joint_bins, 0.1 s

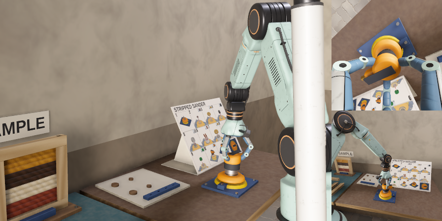R joints 44 23 110 6 42 -74, 322 -321 961, -1 -1 -100, 90 44 -1, 53, tips 0 -35 140, 30 17 138, -29 17 138. Torso joints 288. Base. Camera -204 850 1365, 57 -80 -18, -81 -59 3

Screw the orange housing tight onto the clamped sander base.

128 129 128 128 127 128 69 128 128 128 128 128 128 128 128 128 128 128 128 128
